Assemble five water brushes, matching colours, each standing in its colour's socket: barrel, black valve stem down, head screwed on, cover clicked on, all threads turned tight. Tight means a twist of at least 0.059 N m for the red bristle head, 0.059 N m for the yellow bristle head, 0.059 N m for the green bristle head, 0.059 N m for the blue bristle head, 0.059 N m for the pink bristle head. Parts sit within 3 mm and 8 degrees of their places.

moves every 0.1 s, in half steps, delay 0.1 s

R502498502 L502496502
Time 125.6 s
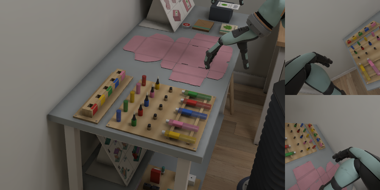C533 R580612574500600500400500503081t513490603i518589604m503590605e620584645 L560614464500600500600500497081t513510603i518411604m503410605e623602408

R504492501 L504490501e500492502
R506478501500500502500e508480498 L506476501500500502500e508474500
R506460501e514460497 L506460501e513458502
R508448500e516450497 L508448500e511446504
R506444501e515446495 L506442501e507444507
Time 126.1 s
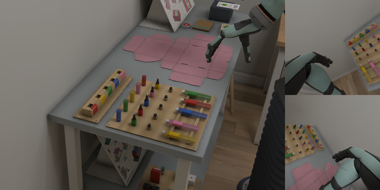C533 R580604574499600500400499503081t513490603i518589604m503590605e623576644 L561607464499600500600501497081t513510603i518411604m503410605e626593408

R502448502e513450495 L502448502e506450507
R498456500e512456498 L500458502e505456505
R498464500e510460498 L498462500e505460503
R500462500e510458498 L498462500e505458505
R502460502e512458498 L500460502e505456505
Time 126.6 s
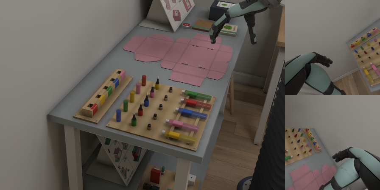C533 R580592574500600500400500503081t513490603i518589604m503590605e627563643 L561594464500600500600500497081t513510603i518411604m503410605e628580410

R502464502e510462498 L502462502e503462504
R500466502e505464497 L502466502e503464504
R498470500e506462499 L500472500e505462503
R498482500e504472499 L498484500e502470502
R500496500500500498500e500490500 L498496500500500498500
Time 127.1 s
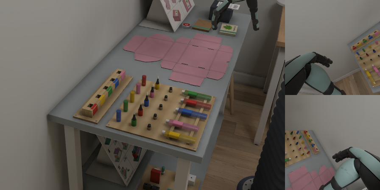C533 R580584574500600500400500503081t513490603i518589604m503590605e629553643 L561587464499600500600501497081t513510603i518411604m503410605e630570410

hold
hold
L502492502
hold
B501501497
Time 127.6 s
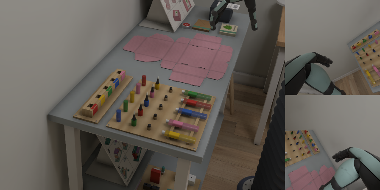C533 R579585574501600500400501503081t513490603i518589604m503590605e629553643 L560587464501600500600499497081t513510603i518411604m503410605e629570411

B506504487
B513508473
L496500499500500500500 B520513459
R491500498500500500500 B526516447
B531519437
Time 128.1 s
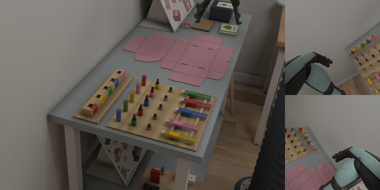C533 R578584581500600500401500515081t513490603i518589604m503590605e634553644 L545587475500600500599500485081t513510603i518411604m503410605e607570413

L498498498 B534520431
B535521429
B533520431
B531518436
B527516445
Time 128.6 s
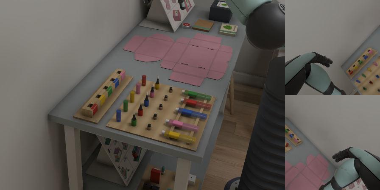C533 R574584597500600500408500540081t513490603i518589604m503590605e646553643 L515587503500600500592500460081t513510603i518411604m503410605e560570428

B521513456
B515510469
B508505484
hold
hold
